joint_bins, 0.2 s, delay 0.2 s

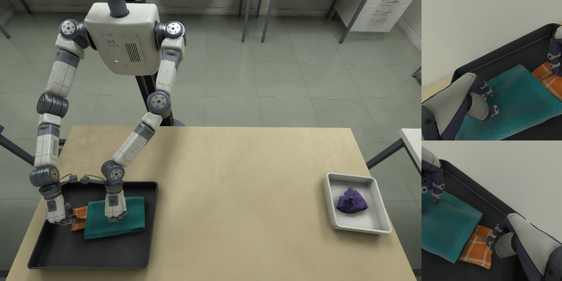R joints 60 16 -53 37 55 -39 7, 791 -183 35, 9 15 -98, 98 14 11, 0, tips 14 41 122, 17 51 124, 7 45 63, -10 43 56, -22 42 51. L joints 70 -5 -82 29 44 -44 62, 771 -14 41, 6 -17 -98, -99 -17 -3, 7, tips 15 -30 124, 16 -62 125, 6 -43 73, -10 -41 65, -22 -39 59. Torso joints 720. Base. Camera 1000 383 992, -54 1 -84, 0 100 2

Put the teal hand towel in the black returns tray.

126 127 130 127 126 141 126 0 128 128 128 128 128 128 128 128 128 128 128 128 128 128 128 128 128 128 128 128 128 128 19 128 128 128 128 128 128 128 128 128 128 128 128 128 128 128 128 128 128 128
